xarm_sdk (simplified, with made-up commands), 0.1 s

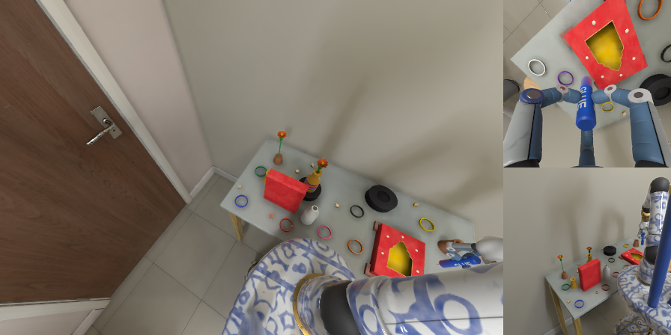R 354 -310 173, 0 0 -100, 91 42 0, 17, tips 0 -18 132, 14 8 131, -14 8 131. Base. Camera 2 185 767, 49 27 -83, 48 -88 0
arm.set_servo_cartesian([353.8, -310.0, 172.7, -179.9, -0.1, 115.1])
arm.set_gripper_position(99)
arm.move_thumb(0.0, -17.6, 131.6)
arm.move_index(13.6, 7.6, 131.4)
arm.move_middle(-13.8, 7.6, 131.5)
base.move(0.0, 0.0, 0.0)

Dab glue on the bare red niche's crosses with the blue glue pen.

arm.set_servo_cartesian([392.1, -338.1, 188.5, -180.0, -0.1, 115.1])
arm.set_gripper_position(12)
arm.move_thumb(0.0, -10.5, 127.5)
arm.move_index(2.3, 1.0, 123.7)
arm.move_middle(-2.4, 1.0, 123.7)
base.move(-0.1, -0.1, 0.0)
